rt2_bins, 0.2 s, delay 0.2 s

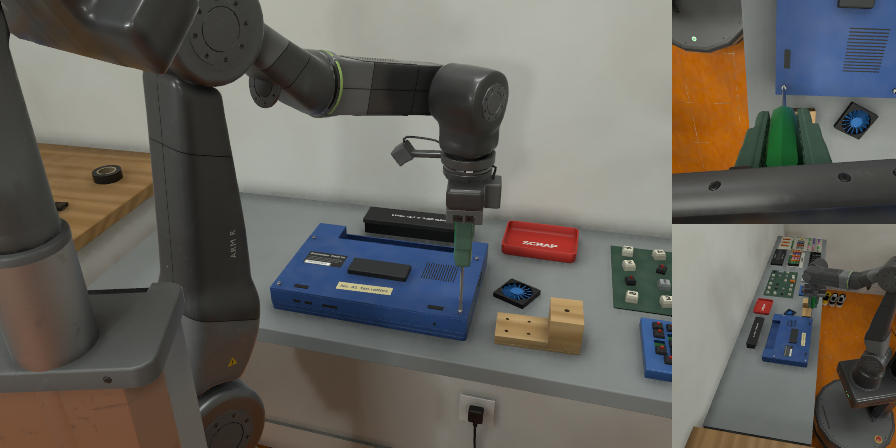R 287 -344 970, 0 0 -100, 98 -22 0, 24. Base. Camera -486 -192 1438, 88 3 -47, 0 -100 -5

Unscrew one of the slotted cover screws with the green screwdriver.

0 128 129 129 128 128 41 255 128 128 128
